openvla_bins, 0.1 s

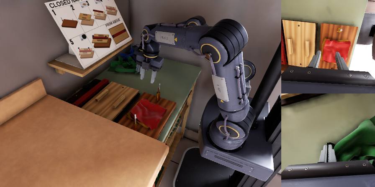R -17 -160 1263, -27 90 34, -77 -42 48, 2. L 32 -71 878, -8 73 68, 89 36 -29, 43. Base. Camera 680, 1 -79 -61

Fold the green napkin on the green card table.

139 132 119 135 121 122 0 128 128 128 128 128 128 99 128 128 128
